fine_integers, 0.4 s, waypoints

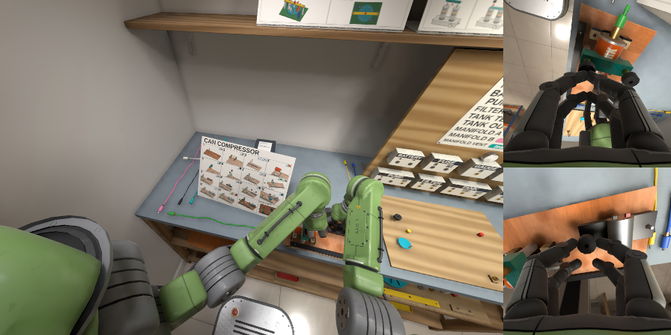R 468 -239 72, 0 0 -100, -18 -98 0, 25, tips 19 -21 146, 18 20 147, -18 16 147, -18 -17 146. L 406 -141 142, 7 -25 -97, 97 23 1, 0, tips 18 4 145, 18 -5 145, -18 -5 145, -18 5 145. Base. Camera 107 17 749, 65 15 -74, 23 -97 0
46766,-23903,7242,31272,-2799,-9,2524,1854,-2082,14647,1842,2042,14684,-1842,1575,14651,-1842,-1713,14613,40606,-14066,14184,18142,22894,-2300,0,1845,433,14506,1842,-513,14544,-1842,-503,14519,-1842,502,14519,0,0,0

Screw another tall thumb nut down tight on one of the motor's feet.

47520,-22795,7236,27832,-14529,-41,507,1852,155,13749,1842,-1094,13239,-1842,-1001,13368,-1842,873,13408,40542,-13945,13031,18159,22955,-2408,0,1850,-1221,13676,1842,2109,13115,-1842,1871,13172,-1842,-1873,13172,-3,-1,-1
